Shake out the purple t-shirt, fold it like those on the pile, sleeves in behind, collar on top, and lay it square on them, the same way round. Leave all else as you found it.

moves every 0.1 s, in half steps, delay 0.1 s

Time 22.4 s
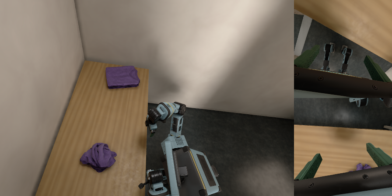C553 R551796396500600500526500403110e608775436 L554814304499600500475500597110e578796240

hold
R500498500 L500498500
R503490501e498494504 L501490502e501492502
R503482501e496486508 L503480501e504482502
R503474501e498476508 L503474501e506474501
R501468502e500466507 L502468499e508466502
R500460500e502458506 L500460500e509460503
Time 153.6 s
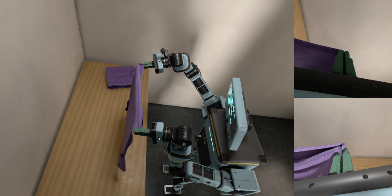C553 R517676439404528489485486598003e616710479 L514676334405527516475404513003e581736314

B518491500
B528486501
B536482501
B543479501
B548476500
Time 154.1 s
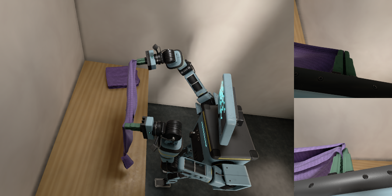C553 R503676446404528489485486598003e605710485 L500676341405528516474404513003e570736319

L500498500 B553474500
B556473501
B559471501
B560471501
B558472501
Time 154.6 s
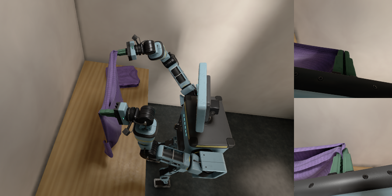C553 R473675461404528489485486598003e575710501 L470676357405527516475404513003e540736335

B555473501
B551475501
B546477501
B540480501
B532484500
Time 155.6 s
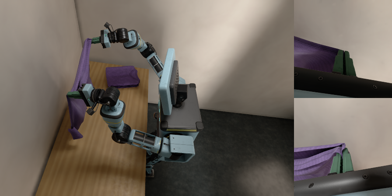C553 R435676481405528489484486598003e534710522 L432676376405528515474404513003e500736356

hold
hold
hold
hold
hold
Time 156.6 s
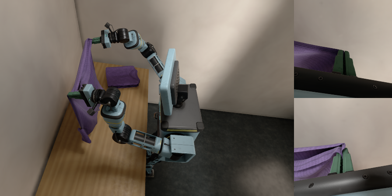C553 R435676481405528489484486598003e534710522 L433676376405528516474404513003e500736356

R499498498 L499498498
R487500494 L486500493501500502500
R469500489499500503500 L467500486
R448502479499500506500 L447502477501500504500
R435502473500502507500 L435502471503500508500
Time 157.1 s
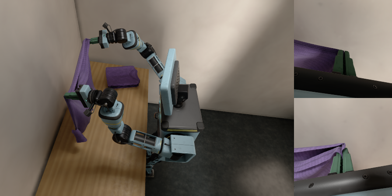C553 R431675479404526488484487598003e532710520 L428676374405527516475404513003e500735355

R433504470500502507500 L430504467503500508500
R433502467498502508500 L431502464501500509500
R433504467498502508500 L434502465501502509500
R433504467500500507500 L433504463502502506500
R433506463500500507500 L430504460502500506500
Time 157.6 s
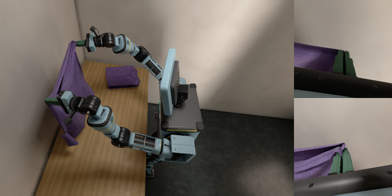C553 R412677470403520489487487598003e521709508 L408677365403520517482402512003e499734349

R430506460500502507500 L429504458503500508500
R431508457500502507500 L431508457503500508500
R438512457500500507500 L440512456502500506500
R470526472501500502500 L469526470498500501500
R503542491504500495500 L503542486498500497500
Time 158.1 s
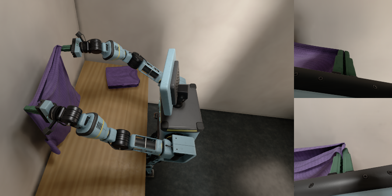C553 R394680459402515489487486598003e511709488 L390680353403515517486402511003e499725342

R530560502506500494500e512520554 L531560499498500494500
R543574503506498491500 L544574502499498491500
R547572498508498490500 L548574500498500489500
R548570497510498489500 L547568498498500489500e502578496
R551560498511496491500 L551560498499500491500
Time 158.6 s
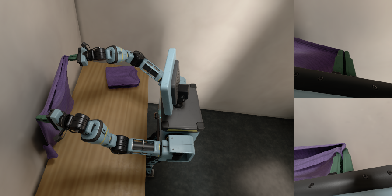C553 R403698458403523490486481597003e514716500 L400697352404522517480403513003e499745342

R555558500511496491500 L555560500500500488500
R558556500511498491500 L558556500500500488500
R557558499511498491500 L558558500498500489500
R554558498511498491500 L555560500498500489500
R554558498511496491500 L554560498498500489500
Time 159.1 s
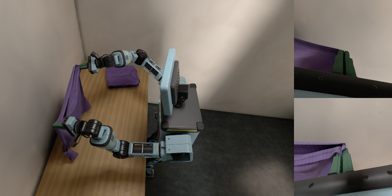C553 R418714458406532490481473594003e520721513 L415714352406531516471405514003e502764342

R554558498512496492500 L555558500496502491500
R554558498513496491500 L555558500495502489500
R552558499513494491500 L557558499495502489500
R552558499512494490500e524506525 L555558497495502489500
R555560500512496490500 L555560500495500489500e526544488
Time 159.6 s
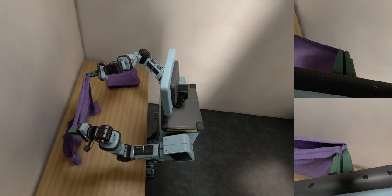C553 R433730457409540490474464590003e527726521 L430730351410540516463409518003e507779342

R557556499513496491500 L555558500495500489500e527542490
R555558500513494491500 L555558497493502490500
R552558499513492491500 L555558497493504490500
R554556498513492491500 L555556500493504490500
R557556499513494491500 L557556499493502490500
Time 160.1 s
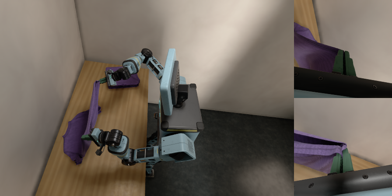C553 R448746457413549490466456583003e533729527 L445746351414549515455414524003e516792339

R557556499513494491500 L557556499493502490500
R554554498513492491500 L554554498493504490500
R542544499510494493500 L544544498495502492500
R532532498507496493500 L532532498496502493500
R516516499 L516516499
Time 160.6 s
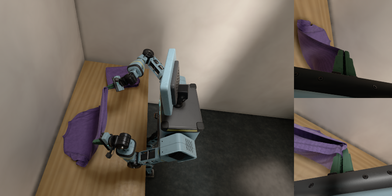C553 R462760456418556491458450575003e537732531 L459760350418556514450419529003e526803338

R504504499
hold
hold
hold
hold
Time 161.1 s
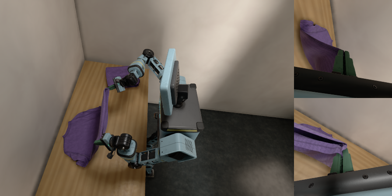C553 R464761456419557491457450575003e538733531 L460761350419557514449420530003e527804338

hold
hold
hold
hold
hold
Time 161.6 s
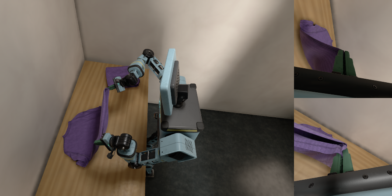C553 R464761456419557491457450575003e538733531 L460761350419557514449420530003e527804338

hold
L500500500499500498500
hold
hold
hold
R498500501 L497500499
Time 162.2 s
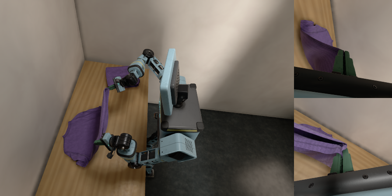C553 R464761456419557491457450575003e538733531 L460761350419557514448420530003e527804338

R496500501 B498500500
R493500500 L496500501 B497500500
R494500499 L494500499 B497500500
R493500500 L492500498 B496500500
R488500500 L488500500 B495500500
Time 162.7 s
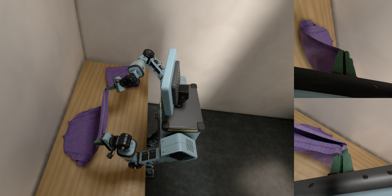C553 R464761456419557491457450575003e538733531 L460761350419557514448420530003e528803338

R488500500 L488498500 B494500500
R487498499 L488498500 B493499500
R486498500 L486500500 B492499500
R484500501 L483500499 B491500500
R480500499 L480500499 B490500500
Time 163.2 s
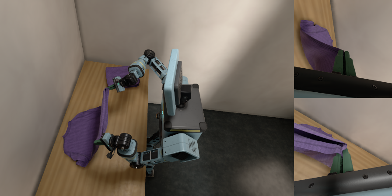C553 R463761456419557491457450575003e540733530 L460761350419557514448420531003e530803338

R479500497 L480500499 B490500500
R478500500 L478500500 B489500500
R477500501 L476500499 B488500500
R476500499 L476500499 B488499500
R476498499 L476498499 B487499500
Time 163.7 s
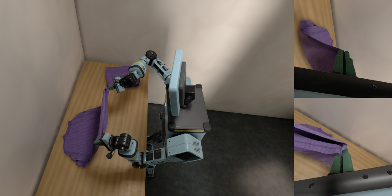C553 R463761456419557491457450575003e544733528 L460761350419558514448420531003e535801338

R472500501 L474500500e491492494 B486499500
R473500499 L473500499e491492494 B486500500
R472500497 L470500498e491490497 B486500500
R468498499 L470500498e490490499 B485500500
R467500500 L469500501e490490499 B485499500
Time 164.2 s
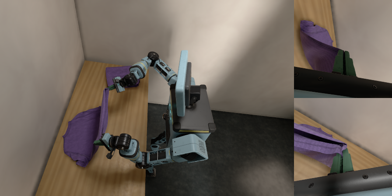C553 R463761456419557491457450575003e548733525 L460761350419558514448420531003e540798337

R469500501 L469498501 B484499500
R469498501 L468498499 B484499500
R468500499 L467500498 B484500500
R467498498 L467500498 B484500500
R465500497e486492485 L466500499 B483499500
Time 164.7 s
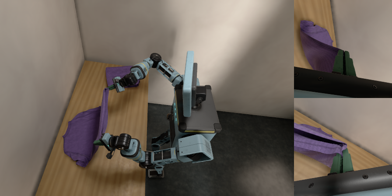C553 R463761456419557491457450575003e553733522 L460761350419558514448420531003e545795337

R466500499 L467500500 B483499500
R469498501 L468498502 B483499500
R467498500 L466498499501498502500 B483500500
R466500499 L467500498 B483500500
R466500499 L466502499500500500500 B483499500
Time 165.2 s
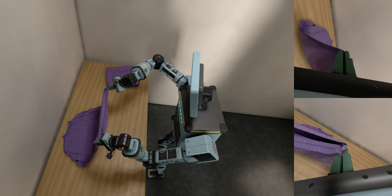C553 R463761456418557491457450575003e558732518 L460761350419557514448420530003e551791337

R467500500 L467500500 B483499500
R468500502500498500500 L469498501 B484500500
R467502498 L468500499 B484500500
R467500498 L467502498 B484499501
R470500498 L470500498 B485499501
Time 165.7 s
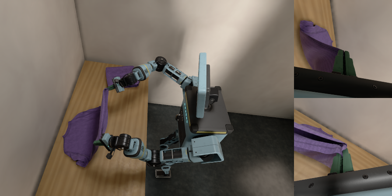C553 R462761455419557491456450575003e563733512 L459761350419557514448420530003e557786338

R469498501 L471498500 B485499500
R469500501 L468500499 B485500499
R473500499 L471500500 B486500500
R474498498 L474498498 B486500500
R473500499 L474500498 B487499500
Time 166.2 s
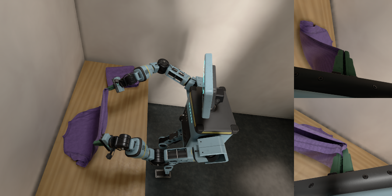C553 R462761455419557490456450575003e568733507 L459761349419557514448420530003e562781338

R474500500 L476500499 B488499500
R477500501 L476500499 B488499500
R478500500e491494479 L477500498 B489500500
R481500496e493484478 L480498499 B490500500
R480498499e493474478 L480498499 B490500500
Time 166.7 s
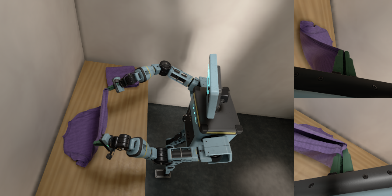C553 R462761456418557491456450575003e572733502 L459761349419557514449420530003e567775338

R481506500502500499500e492474481 L483506499 B491500500
R484500501e494470480 L484498501 B492500500
R487500499e497470481 L486500500 B493499500
R488494500e498470479 L487496499 B494499500
R489502502e496476479 L490504499 B494500500
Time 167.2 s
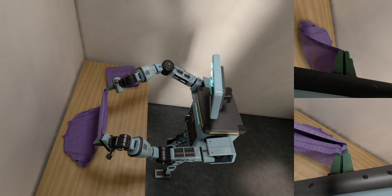C553 R462761455418557491456449574003e575725496 L459761349419557514449420530003e569771338

R490500499e497476481 L490500499 B495500500
R494502499e498478482 L494502499 B497500500
R496498501e500480486 L496498501 B498500500
Re500484488 L496498501 B498500500
R498502501
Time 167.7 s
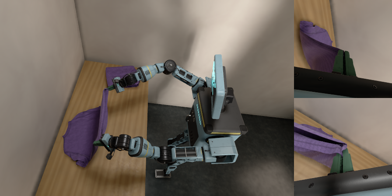C553 R462761455418557491456449574003e577719491 L459761349419557514448420530003e571768338

hold
hold
R499502498
hold
R500500500
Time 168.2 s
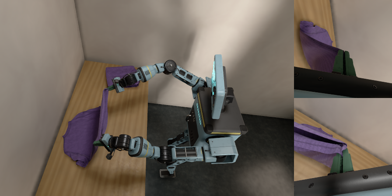C553 R462761455418557491456450574003e577718490 L460761349419557514448420530003e571768338

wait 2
R500500500
hold
R503502501 L503502501
R514512503503498501500 L513512501
R528526506506496501500 L528526503
R540540507507494500500 L541542504
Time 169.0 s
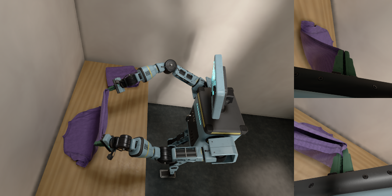C553 R464763456418557491456448573003e578718491 L462763349419557514448420530003e572770338

R550548508509494499500 L548550504499500498500
R556552509511494498500 L554554505
R555552507509494499500 L551552505501500497500
R552552506510492501500 L551552505
R552554506512492500500 L553552504
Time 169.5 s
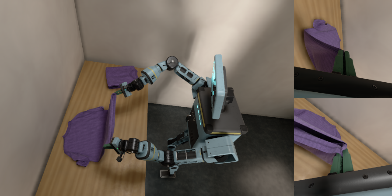C553 R479777457419558491451443566003e582718502 L475777351420558513447420530003e582788339

R554554505511494498500 L554554503501500497500
R554552503509494499500 L552554502
R553552501509494499500 L552554502501500497500
R552554502509494499500 L554554503501498497500
R552554502509492499500 L554552503501498497500
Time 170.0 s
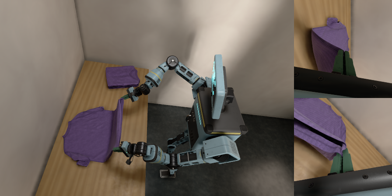C553 R493792458420560492447437557003e586724510 L490792351421559514446421529003e595803339

R554554503508492497500 L554554503502500496500
R554552503508494497500 L553554501502500496500e556536494
R553554501509494499500 L553554501501498497500e558534493
R553554501509494499500 L553554501501498497500
R553554501509494499500e512540518 L554554503
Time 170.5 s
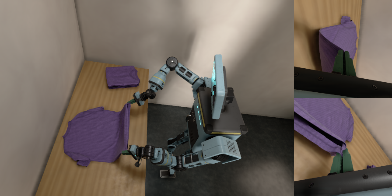C553 R508807459422562491443434548003e589731516 L505807352422561513444422528003e611814339

R553554501506494498500e515548519 L553554501501498497500
R553554501506494498500 L552554502501498494500
R552554502507494500500 L552554502
R550556500507494500500 L552554499501500497500
R552554499506494498500e511542510 L555556500501498497500
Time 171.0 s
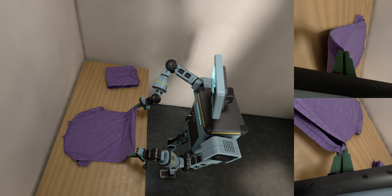C553 R523822459423563491440431540003e592742520 L520822352424563513441423526003e629821339

R555552500506496498500e518550512 L555552500
R555550500506496498500e517546511 L553550501503500498500
R555548500507494500500e512536504 L554548498503500498500
R558550498507494500500e511534502 L558550498501498497500
R558544498504496499500e522544507 L558544498502498499500
